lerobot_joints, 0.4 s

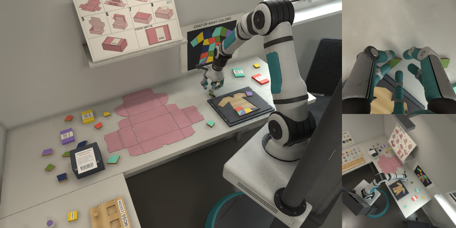R joints 27 30 108 12 28 77, 587 -235 854, 27 -3 -96, -39 -92 -9, 37, tips 0 -26 147, 25 -8 146, 16 22 146, -16 22 146, -25 -8 147. Torso joints 619. Base. Camera -94 657 1688, 55 -48 -68, -69 -72 -6
{"j1.pos": 26.5, "j2.pos": 30.2, "j3.pos": 107.7, "j4.pos": 12.1, "j5.pos": 27.7, "j6.pos": 77.4, "grip.pos": 24, "thumb_x.pos": 0.0, "thumb_y.pos": -26.4, "thumb_z.pos": 146.8, "index_x.pos": 25.3, "index_y.pos": -8.2, "index_z.pos": 146.4, "middle_x.pos": 16.2, "middle_y.pos": 21.8, "middle_z.pos": 146.3, "ring_x.pos": -15.5, "ring_y.pos": 21.6, "ring_z.pos": 146.3, "little_x.pos": -25.5, "little_y.pos": -8.4, "little_z.pos": 146.6, "t1.pos": 618.6, "forward.pos": 0.0, "left.pos": 0.0, "turn_left.pos": 0.0}

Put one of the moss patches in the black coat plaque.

{"j1.pos": 26.2, "j2.pos": 31.5, "j3.pos": 105.4, "j4.pos": 8.8, "j5.pos": 31.6, "j6.pos": 66.3, "grip.pos": 19, "thumb_x.pos": 0.0, "thumb_y.pos": -22.3, "thumb_z.pos": 144.9, "index_x.pos": 20.6, "index_y.pos": -6.6, "index_z.pos": 144.7, "middle_x.pos": 12.8, "middle_y.pos": 18.2, "middle_z.pos": 144.6, "ring_x.pos": -12.5, "ring_y.pos": 18.1, "ring_z.pos": 144.6, "little_x.pos": -20.2, "little_y.pos": -6.6, "little_z.pos": 144.8, "t1.pos": 618.6, "forward.pos": 0.2, "left.pos": 0.2, "turn_left.pos": 0.0}
